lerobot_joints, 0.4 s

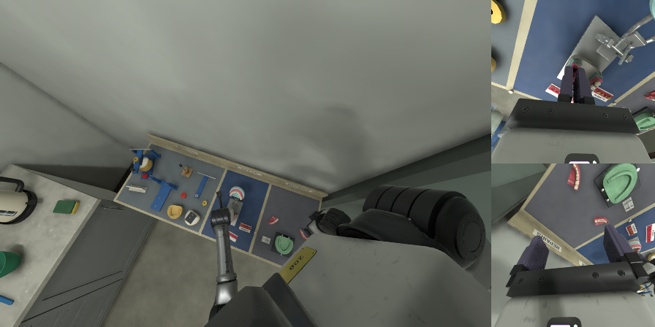R joints -65 10 0 140 4 -74 8, 20 -260 223, 0 0 -100, 0 100 0, 94. L joints -7 -5 -30 83 -7 -70 -7, 316 5 66, 14 -10 -99, -61 -79 0, 6. Torso joints 689. Base. Camera 202 -36 961, 27 -23 -94, -65 -76 0
{"right_j1.pos": -65.4, "right_j2.pos": 9.8, "right_j3.pos": 0.2, "right_j4.pos": 139.8, "right_j5.pos": 4.4, "right_j6.pos": -74.2, "right_j7.pos": 7.6, "right_grip.pos": 100, "left_j1.pos": -6.8, "left_j2.pos": -4.9, "left_j3.pos": -29.7, "left_j4.pos": 83.4, "left_j5.pos": -6.6, "left_j6.pos": -70.1, "left_j7.pos": -7.4, "left_grip.pos": 7, "t1.pos": 688.5, "forward.pos": 0.0, "left.pos": 0.0, "turn_left.pos": 0.0}

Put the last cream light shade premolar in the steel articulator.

{"right_j1.pos": -65.4, "right_j2.pos": 9.8, "right_j3.pos": 0.2, "right_j4.pos": 139.8, "right_j5.pos": 4.4, "right_j6.pos": -74.2, "right_j7.pos": 7.6, "right_grip.pos": 100, "left_j1.pos": -6.4, "left_j2.pos": -5.0, "left_j3.pos": -29.7, "left_j4.pos": 81.6, "left_j5.pos": -6.5, "left_j6.pos": -68.7, "left_j7.pos": -7.3, "left_grip.pos": 0, "t1.pos": 688.5, "forward.pos": -0.1, "left.pos": 0.0, "turn_left.pos": 0.0}
